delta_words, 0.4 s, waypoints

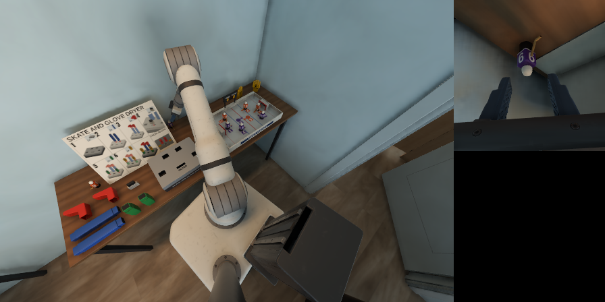R -347 703 700, -54 84 -2, 4 0 -100, 44. Base. Head -49 58. Camera 1584, 0 85 53, 100 0 0

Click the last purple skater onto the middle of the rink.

R left 37 down 69 away 6 cw 1 B500500500
